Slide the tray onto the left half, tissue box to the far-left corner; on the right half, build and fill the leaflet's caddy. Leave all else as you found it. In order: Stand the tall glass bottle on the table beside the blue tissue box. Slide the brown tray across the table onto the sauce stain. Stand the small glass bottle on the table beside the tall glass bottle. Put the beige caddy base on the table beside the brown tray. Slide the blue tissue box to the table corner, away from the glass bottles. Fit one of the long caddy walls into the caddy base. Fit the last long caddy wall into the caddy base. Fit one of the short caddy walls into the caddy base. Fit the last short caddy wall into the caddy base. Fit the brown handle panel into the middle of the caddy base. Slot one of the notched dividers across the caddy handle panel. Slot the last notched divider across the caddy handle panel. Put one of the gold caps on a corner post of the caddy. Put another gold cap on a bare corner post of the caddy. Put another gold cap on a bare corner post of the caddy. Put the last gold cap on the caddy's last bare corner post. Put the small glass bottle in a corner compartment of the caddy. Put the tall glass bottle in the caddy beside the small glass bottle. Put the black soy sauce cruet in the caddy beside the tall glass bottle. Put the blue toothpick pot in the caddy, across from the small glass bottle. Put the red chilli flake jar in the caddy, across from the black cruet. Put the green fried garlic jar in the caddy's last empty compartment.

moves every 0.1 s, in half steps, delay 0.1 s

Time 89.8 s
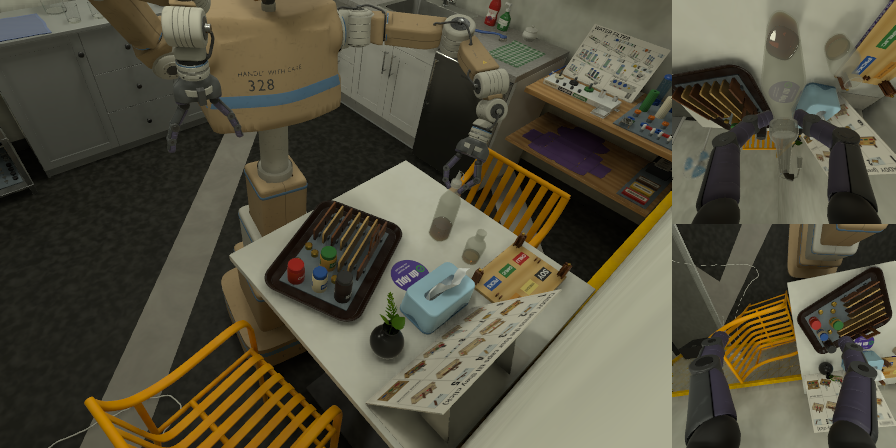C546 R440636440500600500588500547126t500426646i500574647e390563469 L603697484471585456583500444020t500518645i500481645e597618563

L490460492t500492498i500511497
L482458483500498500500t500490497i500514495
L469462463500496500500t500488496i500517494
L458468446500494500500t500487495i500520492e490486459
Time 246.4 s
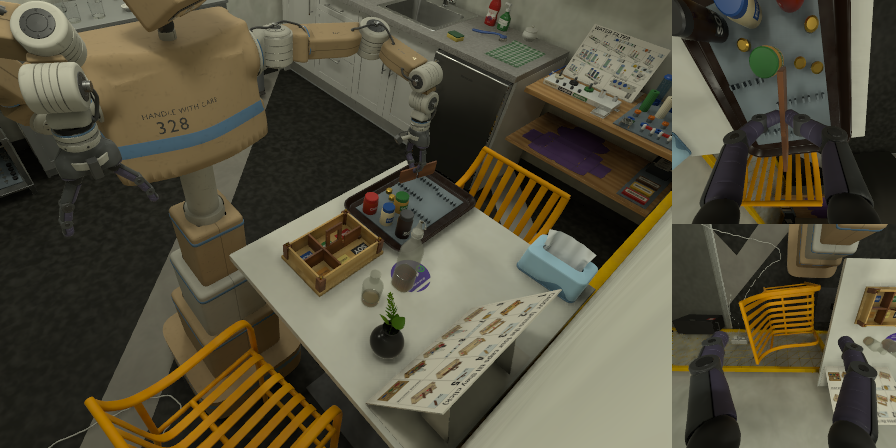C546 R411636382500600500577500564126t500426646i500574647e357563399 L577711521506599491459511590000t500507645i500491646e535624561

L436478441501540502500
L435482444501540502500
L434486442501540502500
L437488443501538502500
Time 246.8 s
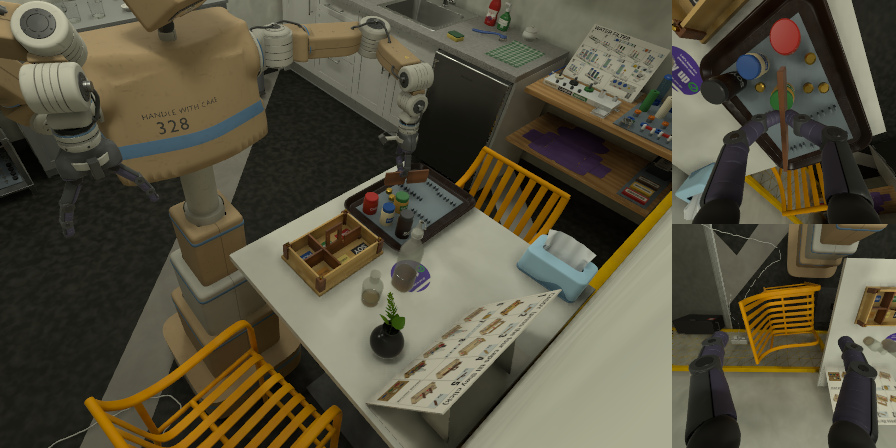C546 R412636382500600500577500564126t500426646i500574647e357563399 L565708510503599490486510598000t500507645i500491646e535623559

L435490444501538502500
L435492444501538502500e514492464
L437494443500538500500e514492460
L436494441500540500500e514492454
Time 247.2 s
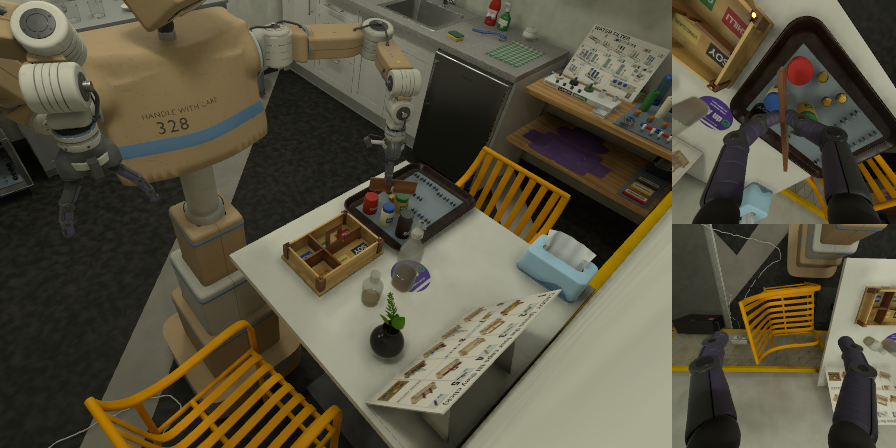C546 R412636382500600500577500564126t500426646i500574647e357563399 L552707498500600491513509599000t500507645i500491646e538622553

L438498445501538502500
L438498445502538499500
L437498443502538499500
L437500443500538500500e506490433
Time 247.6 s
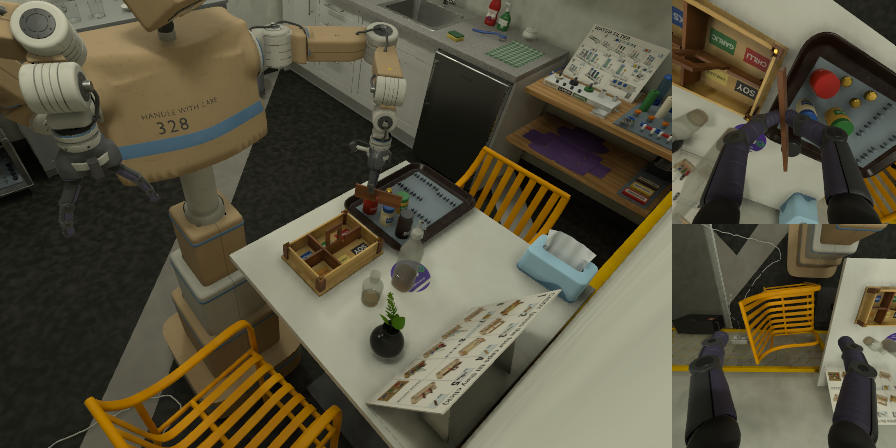C546 R412636382500600500577500564126t500426646i500574647e357563399 L540707486498600492539508592000t500507645i500491646e540621542

L435502444500540500500e505488429
L438504445500538500500e502492428
L438508447500536500500e496498424
L444516451500534500500e496506431
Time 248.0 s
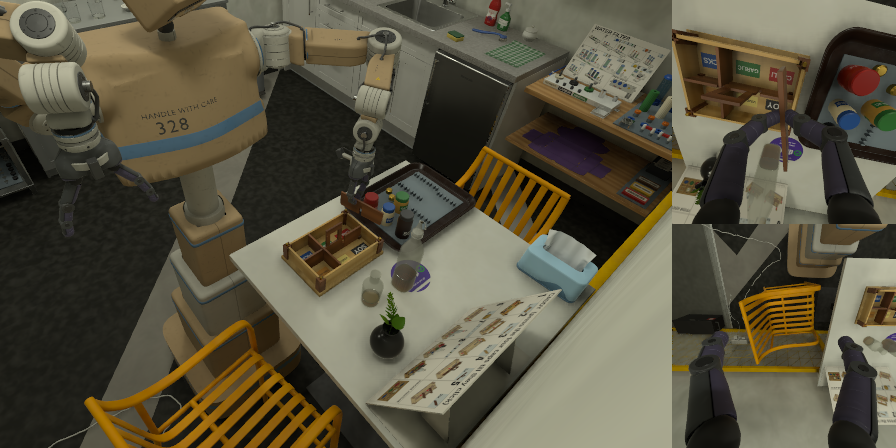C546 R411636382500600500577500564126t500426646i500574647e357563399 L527709474497600494562507578000t500507645i500491646e540620527

L452524459500530500500
L465532471500522500500
L479534485500512500500
L491532495
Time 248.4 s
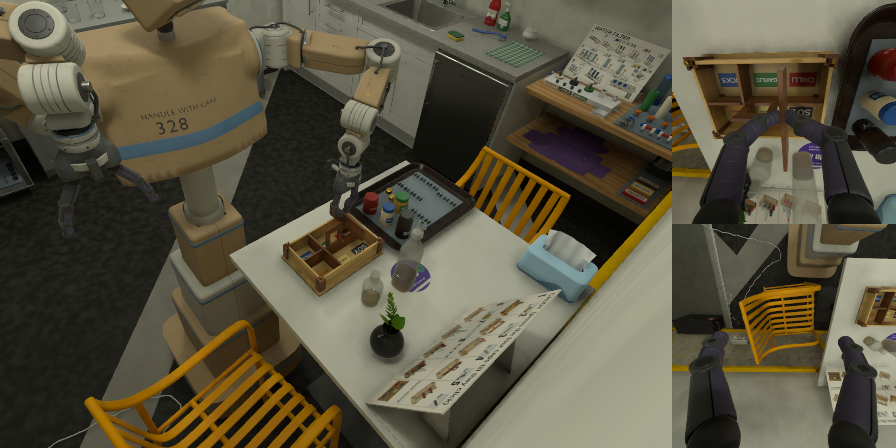C546 R411636381500600500577500564126t500426646i500574647e357563399 L520715468496600495574507567000t500507645i500491646e539623517

L498520501t500476486i500538473
L499508503
hold
hold
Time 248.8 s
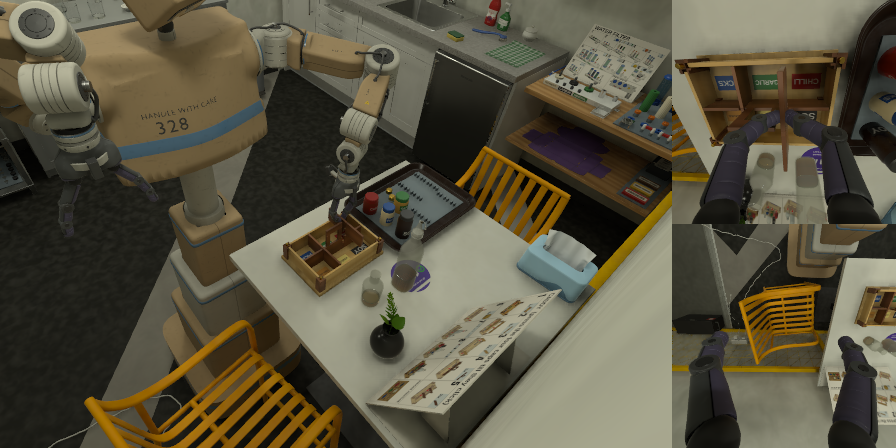C546 R411636382501600500577500564126t500426646i500574647e356563399 L520718467496600495574507567000t500507645i500491646e539625516

hold
hold
L499498503
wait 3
L496502501497500499500
L494508500
L496512500497502499500
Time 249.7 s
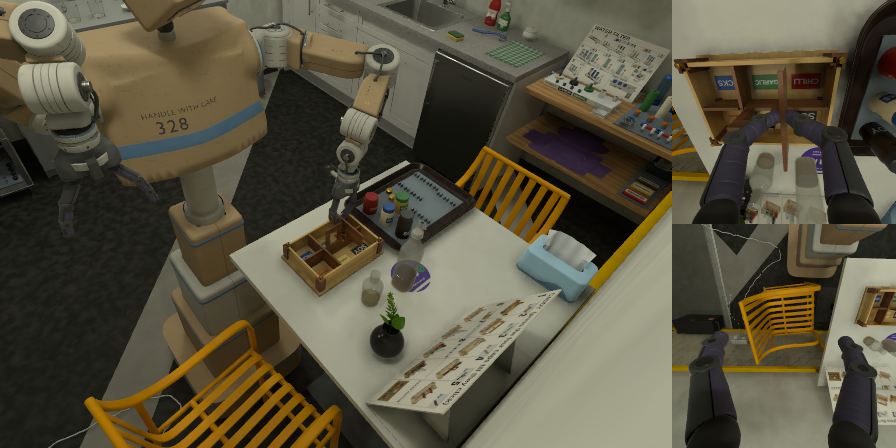C546 R411636382500600500577500564126t500426646i500574647e357563399 L520719468496600494574507567000t500507645i500491646e539626517

L496516500
L498518501
L499516503
L499512503
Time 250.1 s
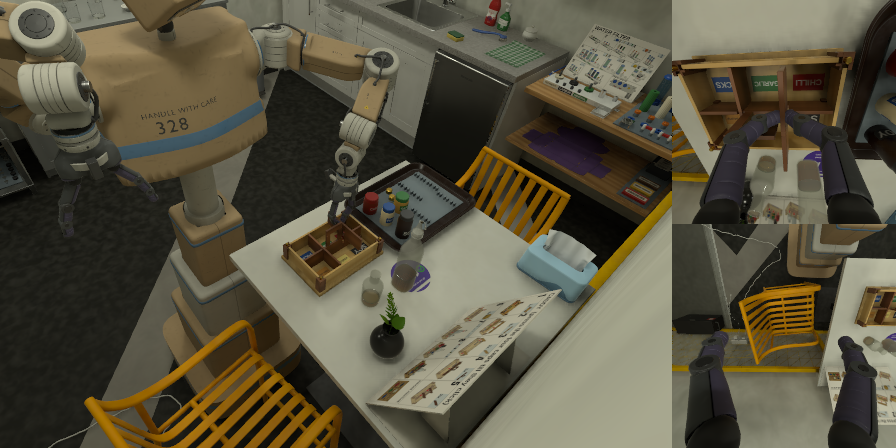C546 R411636382500600500577500564126t500426646i500574647e357563399 L520723467496600493575507566000t500507645i500491646e539628516

L496508501
hold
hold
hold
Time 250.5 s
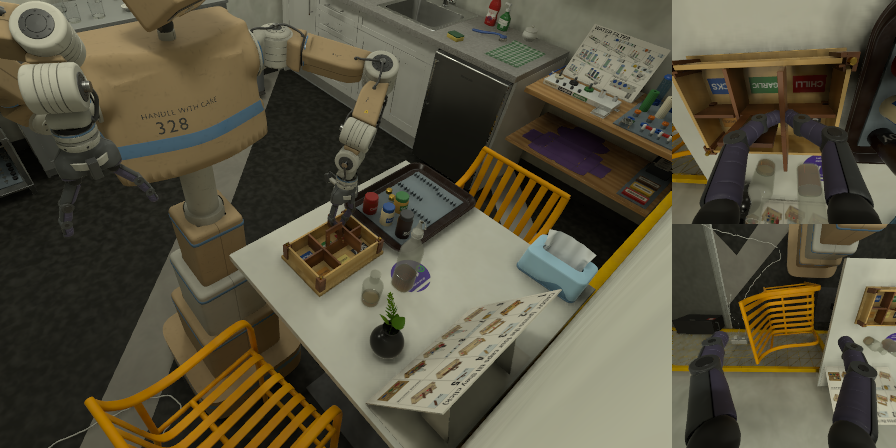C546 R411636382500600500577500564126t500426646i500574647e357563399 L519725467496600493575507566000t500507645i500491646e538629516

L499512503
L499528503
L498536501
L498532501
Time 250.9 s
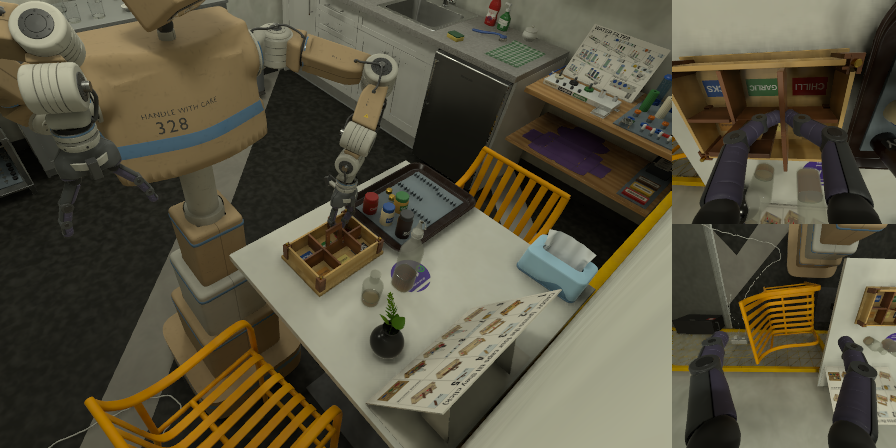C546 R411636382501600500577500564126t500426646i500574647e357563399 L520730467496600493575507566000t500507645i500491646e538632515

L498526501
L499520503
L498510501
hold
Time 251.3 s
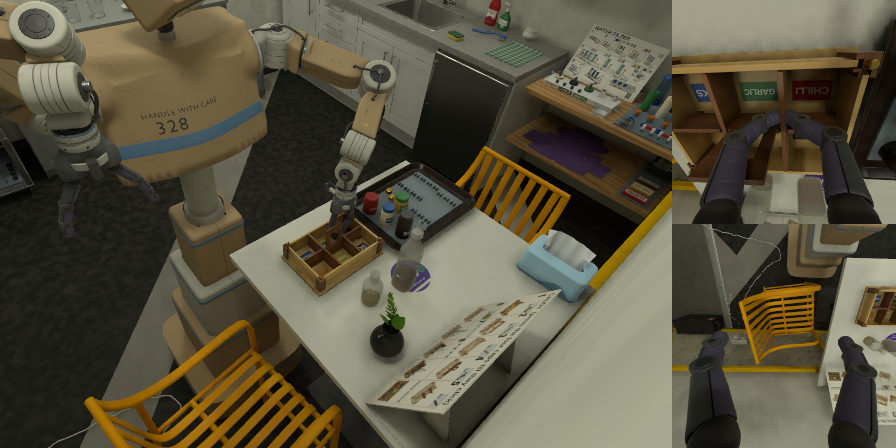C546 R411636382500600500577500564126t500426646i500574647e357563399 L520735467496600493575507566000t500507645i500491646e537635515

hold
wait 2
Lt500487494i500522489
Lt500501500i500501500
Lt500502500i500498500
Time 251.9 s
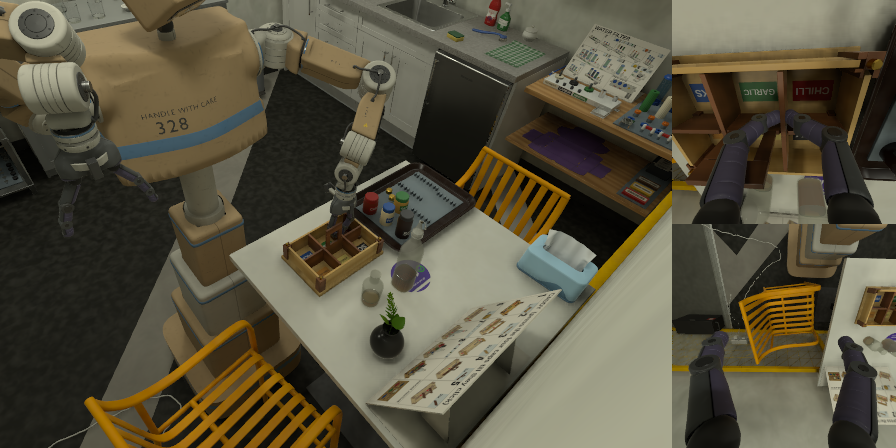C546 R411636382500600500577500564126t500426646i500574647e357563399 L520735467496600493575507566001t500508646i500491647e537635515

Lt500504500i500496500
L499498503t500510500i500490500
Lt500516500i500485500
Lt500512500i500489500
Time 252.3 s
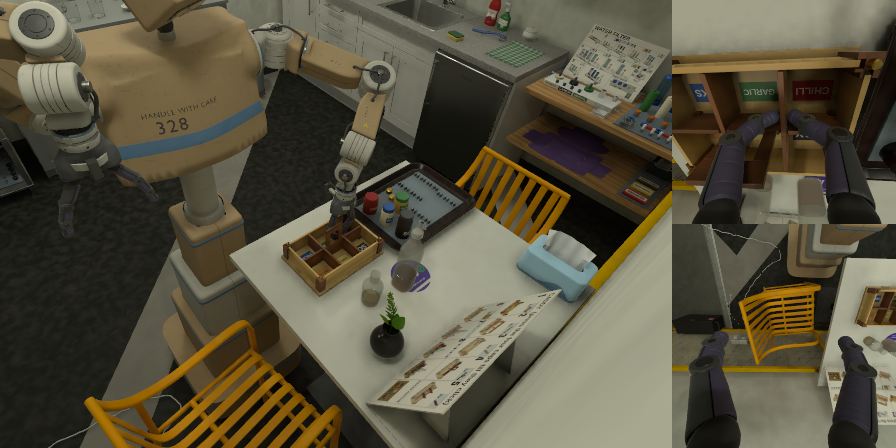C546 R411636382500600500577500564126t500426646i500574647e357563399 L520735467496600493575508566019t500518646i500482647e537635515

Lt500506500i500494500
hold
hold
L496486501
L496468501
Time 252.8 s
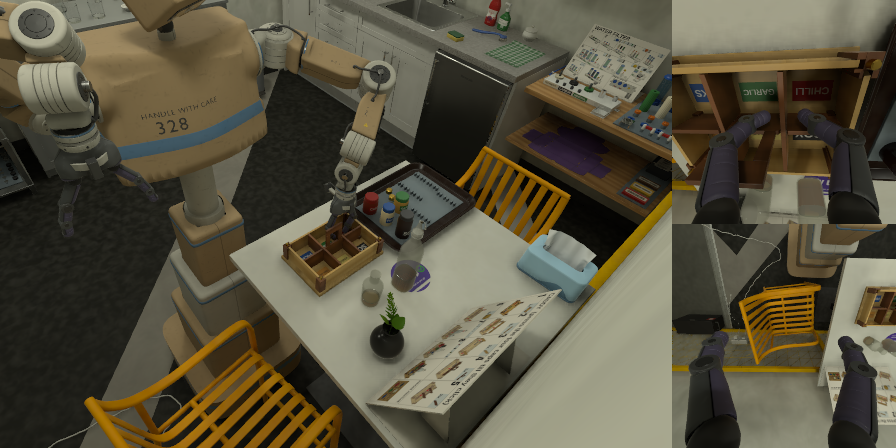C546 R411636382500600500577500564126t500426646i500574647e357563399 L520734467496600493575507566031t500524646i500476647e537635515

L500454504
L505450507e506464504
L515456522502498499500e508468520
L535464546504496499500e510472543
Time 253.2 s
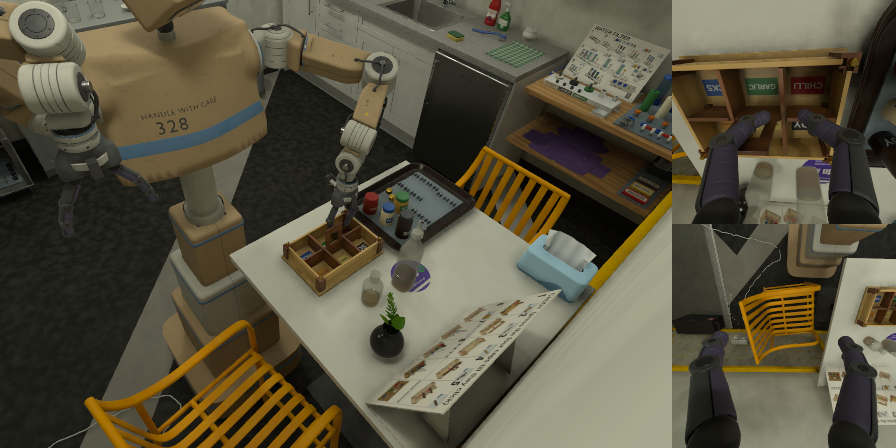C546 R411636382500600500577500564126t500426646i500574647e357563399 L521725469497600493575507566031t500524646i500476647e539629518

L554474567504494499500
L566484581
L570490584502494499500
L571494588504494499500
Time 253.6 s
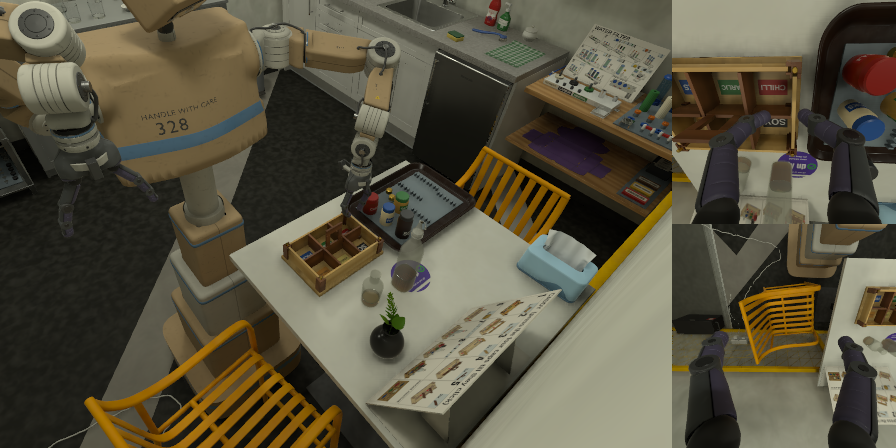C546 R411636382501600500577500564126t500426646i500574647e356563399 L534722484497600495572506569031t500524646i500476647e540626534

L572496586504494499500
L572500586504494499500
L570504586503494497500
L567506583505494496500
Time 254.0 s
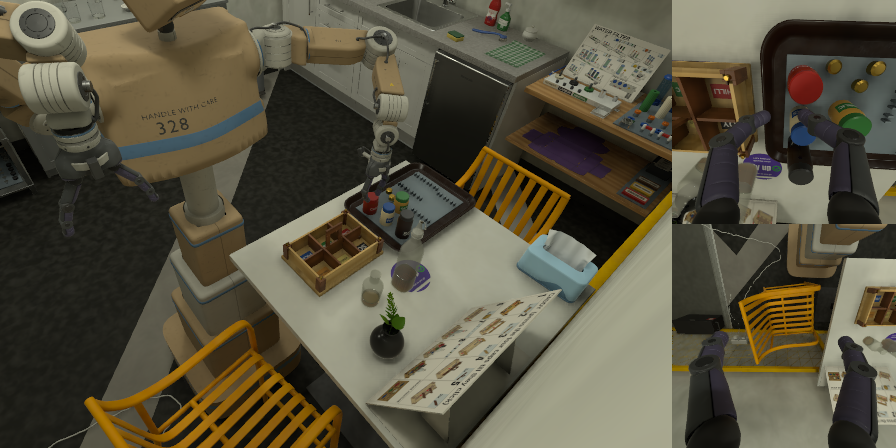C546 R412636382500600500577500564126t500426646i500574647e357563399 L549722502498600497569504572031t500524646i500476647e538625549

L567510583505494496500e493498531
L569518583504494499500e495502519
L561526573503494497500e497506510
L544538558
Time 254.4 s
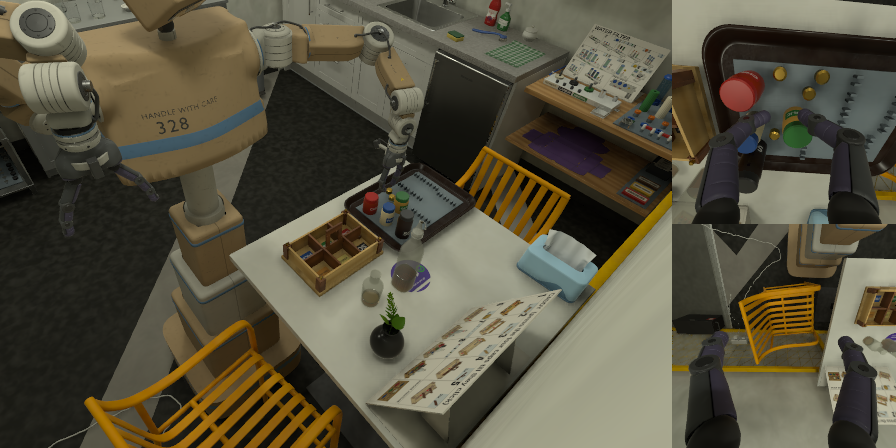C546 R412636382500600500577500564126t500426646i500574647e357563399 L563727518499600499566501575031t500524646i500476647e537626555

L527540535501498497500
L510536513
L499522503
L496508500
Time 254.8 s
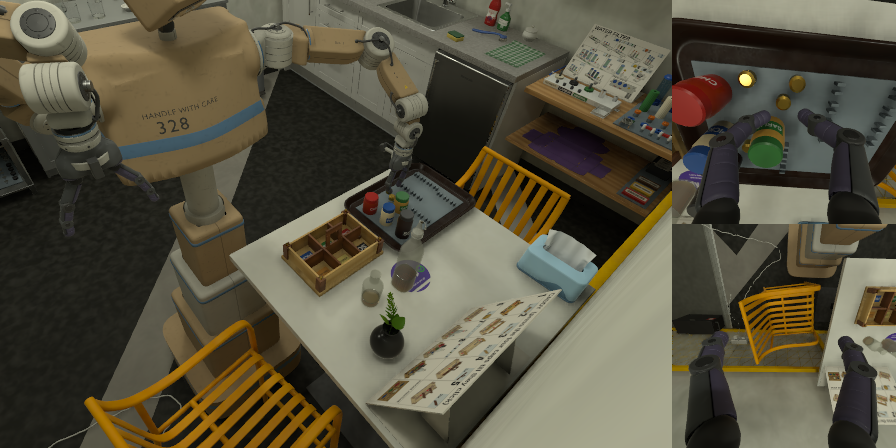C546 R412636382500600500577500564126t500426646i500574647e357563399 L567734523499600500565501576031t500524646i500476647e537629553

hold
hold
hold
L496508501
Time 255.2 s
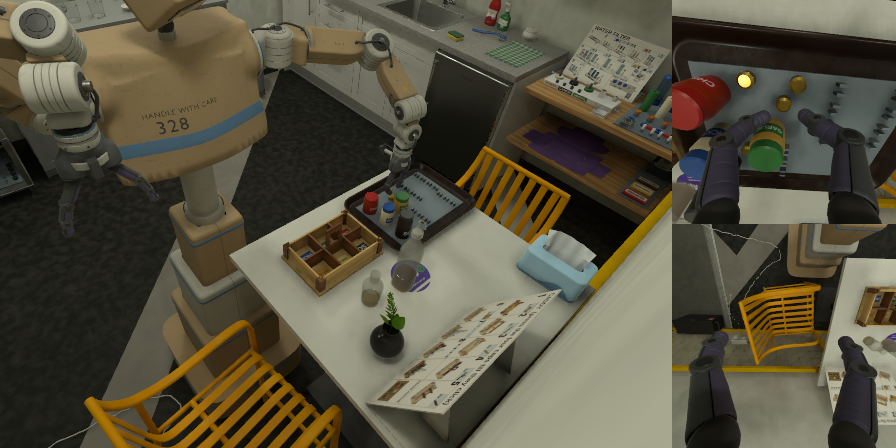C546 R412636382500600500577500564126t500426646i500574647e357563399 L567735523500600500565500576031t500524646i500476647e537629553

L496520500
L496528500
L496528500
L496524500
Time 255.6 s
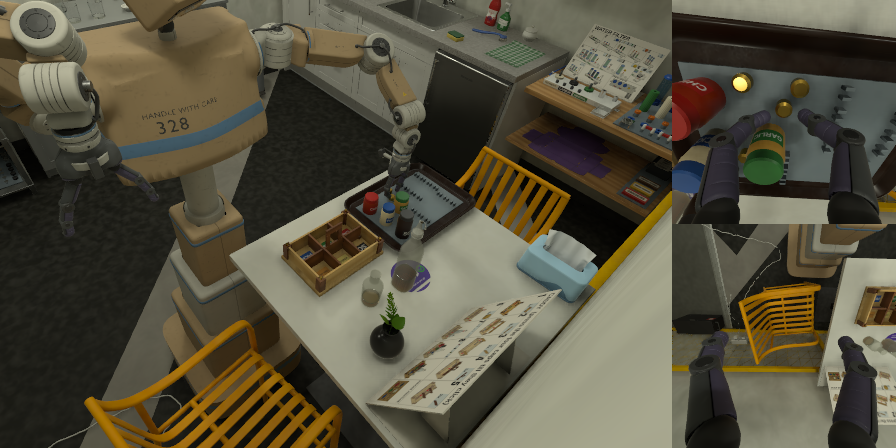C546 R412636382500600500577500564126t500426646i500574647e357563399 L567740523500600500565500576031t500524646i500476647e538632550

L496518501
L496508501
hold
hold
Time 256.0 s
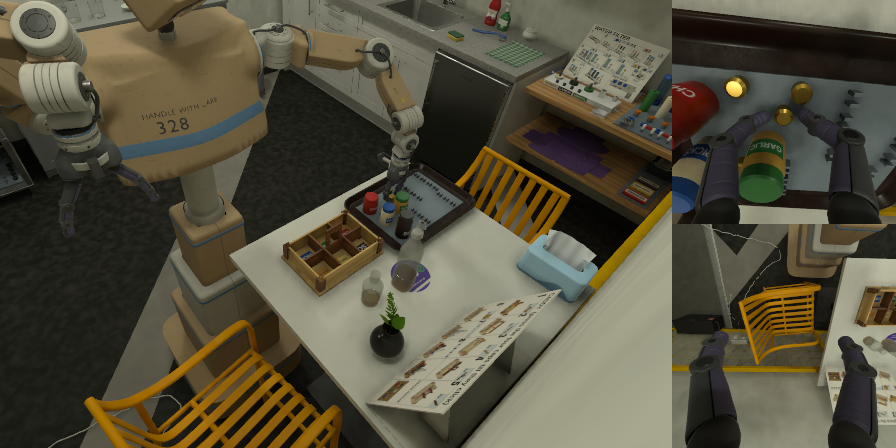C546 R412636382500600500577500564126t500426646i500574647e357563399 L567743523500600500565500576031t500524646i500476647e538634549

hold
Lt500495500i500505500
hold
Lt500495500i500505500
Lt500495500i500505500
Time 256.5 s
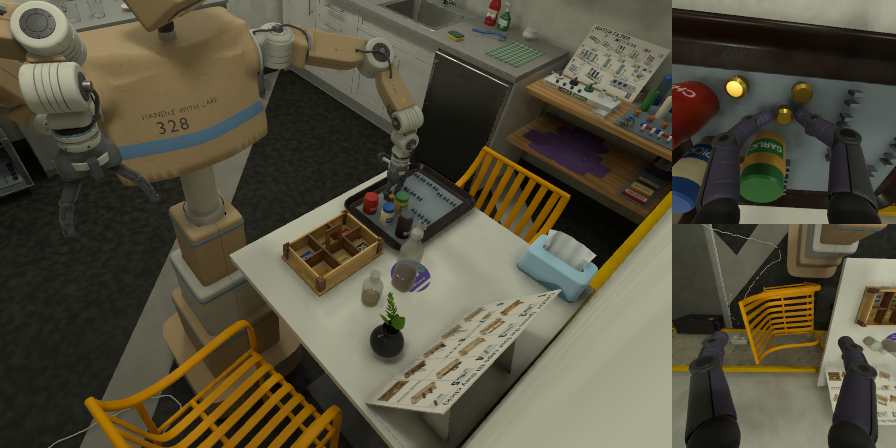C546 R412636382500600500577500564126t500426646i500574647e357563399 L567743523500600500565500576022t500520646i500481647e538634549

Lt500495500i500505500
Lt500499500i500501500
Lt500490496i500516494
Lt500480490i500530484
Lt500473485i500539476
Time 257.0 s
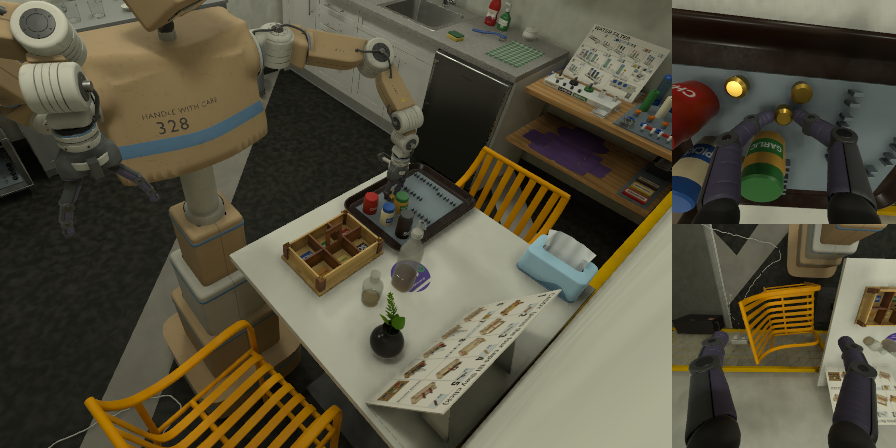C546 R412636382500600500577500564126t500426646i500574647e357563399 L567743523500600500565500576017t500517646i500483647e538634549

Lt500474486i500537477
L497486499i500538478
L497468499
L496442495500498500500
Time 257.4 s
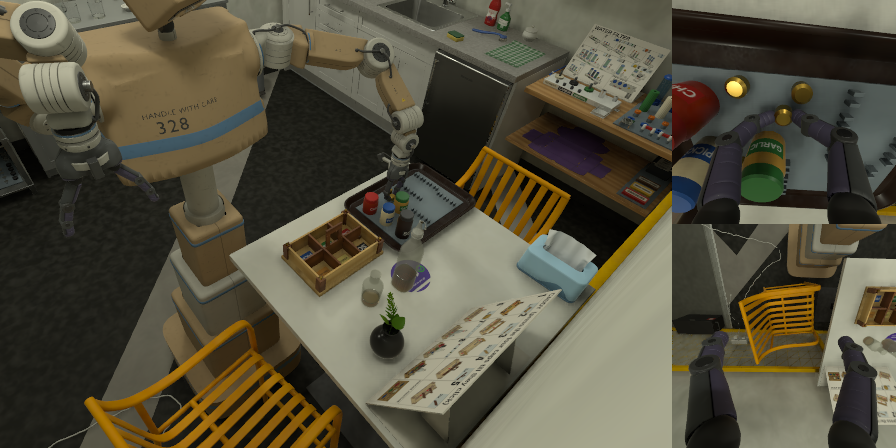C546 R412636382500600500577500564126t500426646i500574647e357563399 L567742523500600500565500576015t500516645i500484646e538632550

L493420488
L489408468500494500500
L482410443502490499500
L474428418503486501500
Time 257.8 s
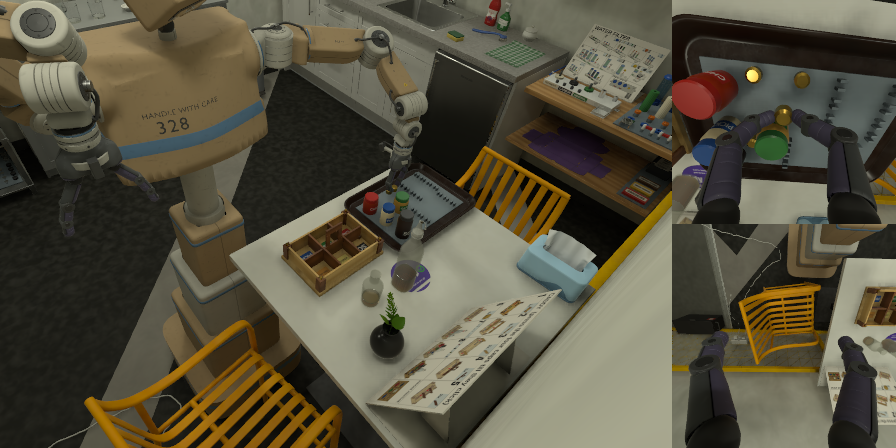C546 R411636382500600500577500564126t500426646i500574647e357563399 L566726518501600499563500578015t500516645i500484646e537626553

L468452401501486502500e516482436
L465472394501484502500e515488419
L461486395500482500500e514498415
L454494393500482500500e509504408
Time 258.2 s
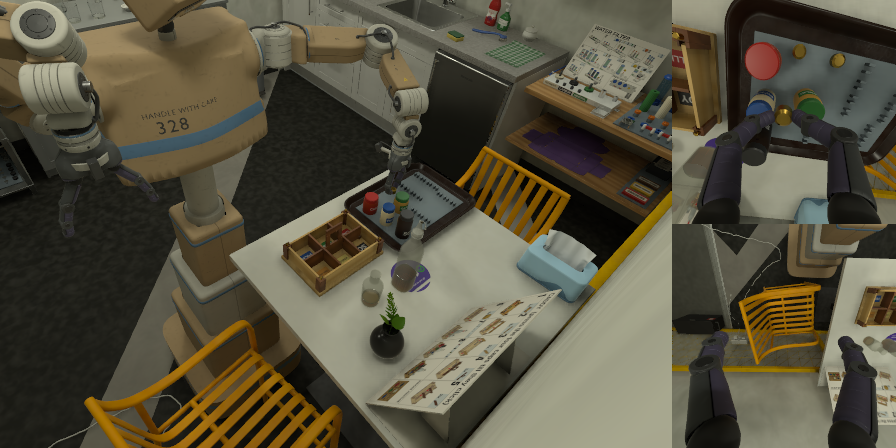C546 R412636382500600500577500564126t500426646i500574647e357563399 L560718498500600500554500584015t500516645i500484646e540623540

L450496395500482500500e503504404
L450494399498482501500
L445494399498482501500
L442496402500482500500
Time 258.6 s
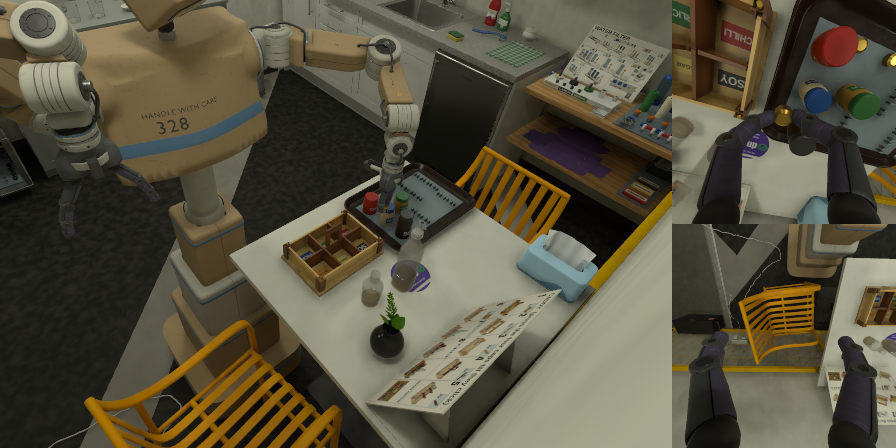C546 R412636382500600500577500564126t500426646i500574647e357563399 L551718477500600500543500590015t500516645i500484646e540624521

L439496404500482500500
L435496405498482501500
L433498410498482501500e466496408
L432498413500482500500e456494405
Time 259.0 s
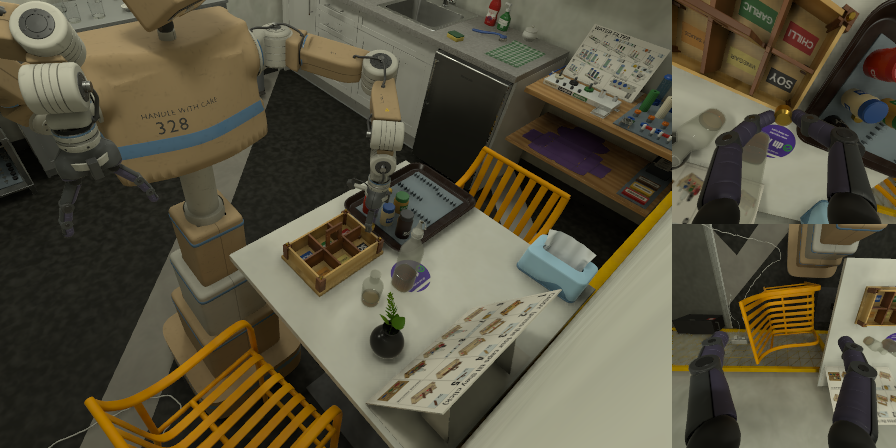C546 R411636382500600500577500564126t500426646i500574647e356563399 L539718457500600500531500595015t500516645i500484646e534626503

L426498411499482498500e448502406
L423500414498482501500e444512412
L423504419498482501500e437512415
L423508425500484500500e426508421
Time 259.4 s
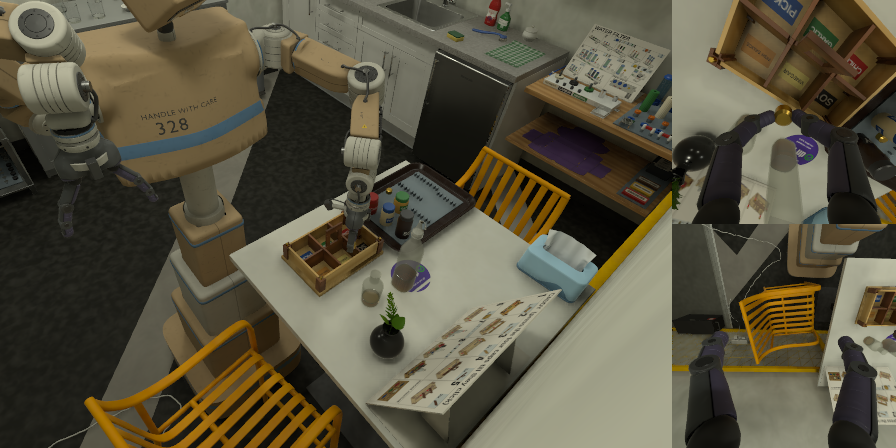C546 R411636381500600500577500564126t500426646i500574647e356563399 L524718438499600500518500598015t500516645i500484646e523627485

L424510431499484498500e423512423
L435512444497486499500e429516440
L449520458497490499500e438522456
L470526479
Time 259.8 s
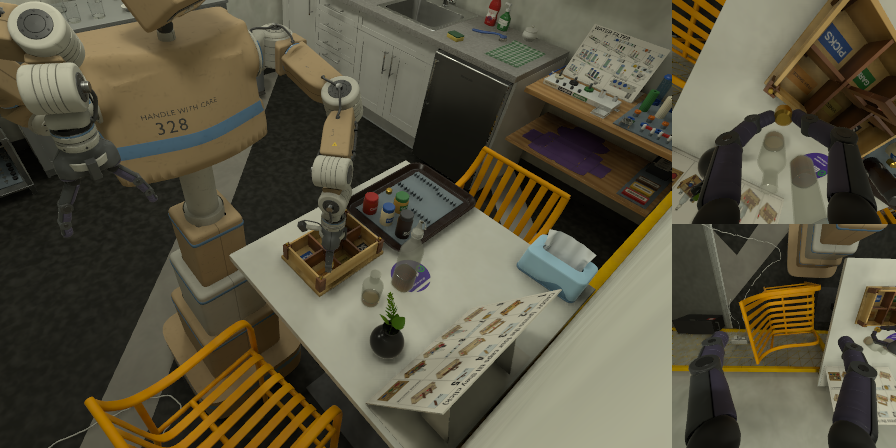C546 R411636381501600500577500564126t500426646i500574647e356562399 L509721424500600500507500600015t500516645i500484646e509629472

L487528494500498500500
L499518503
hold
L500500504497500499500
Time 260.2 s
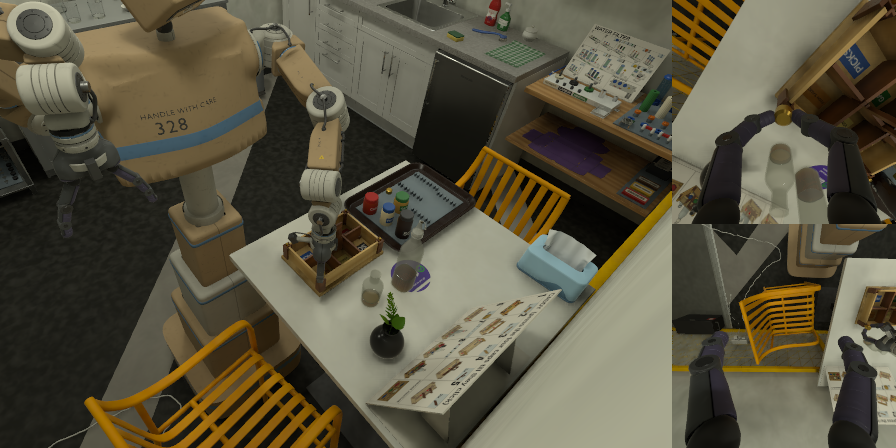C546 R411636381501600500577500564126t500426646i500574647e356563399 L507726422500600501505500600015t500516645i500484646e505633470

hold
hold
hold
hold
L500498506
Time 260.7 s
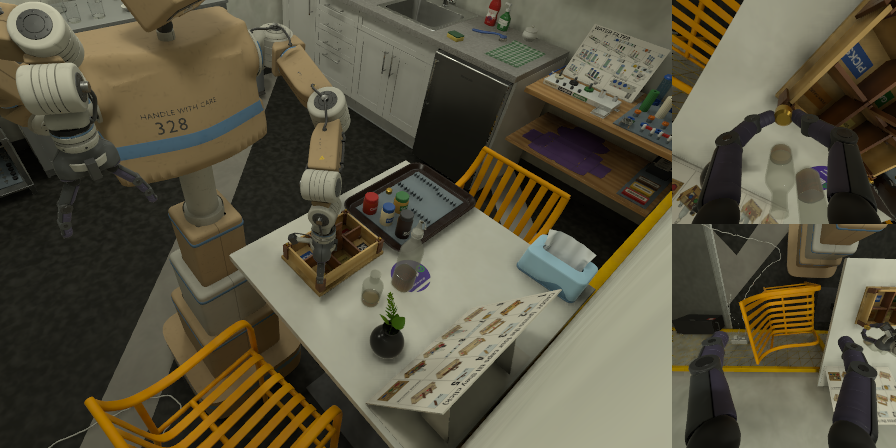C546 R411636381501600500577500564126t500426646i500574647e356563399 L507727422500600500506500600015t500516645i500484646e506633471

L501498508
L502498510
hold
hold
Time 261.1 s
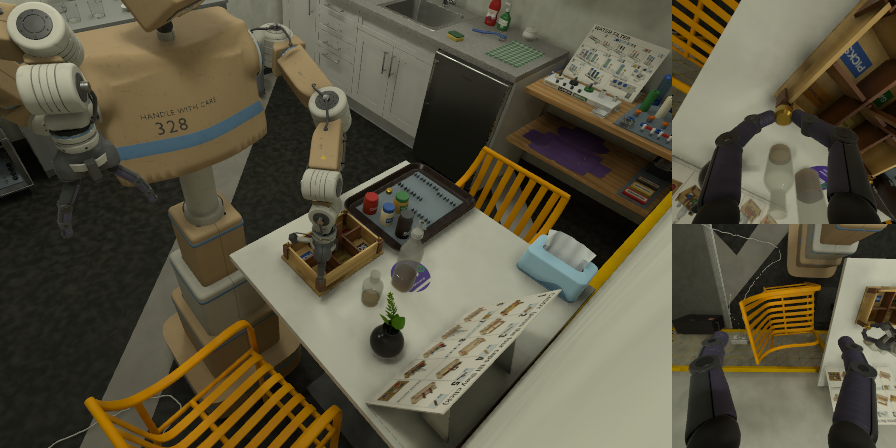C546 R411636381501600500577500564126t500426646i500574647e356563399 L507727422500600500505500600015t500516645i500484646e507633471

hold
L498502505
L496506506
L498510505
L500510504
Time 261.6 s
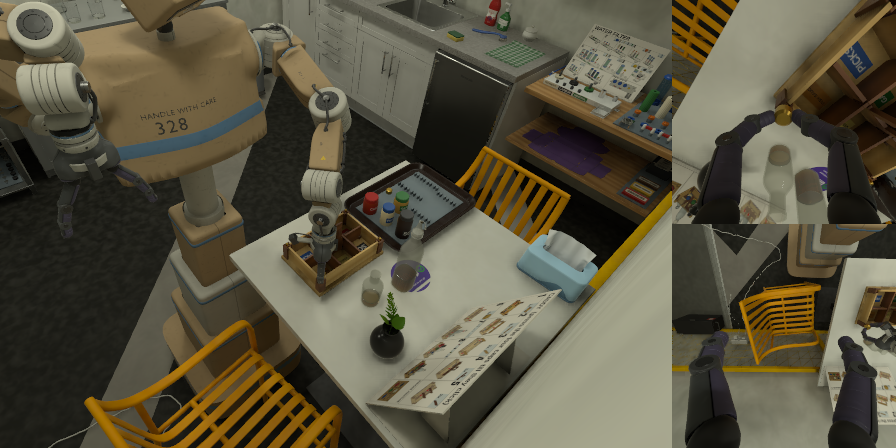C546 R411636381501600500577500564126t500426646i500574647e356563399 L507728422500600500505500600015t500516645i500484646e506634471

L500512504
L500512504500500500500
L500510504
L498510505
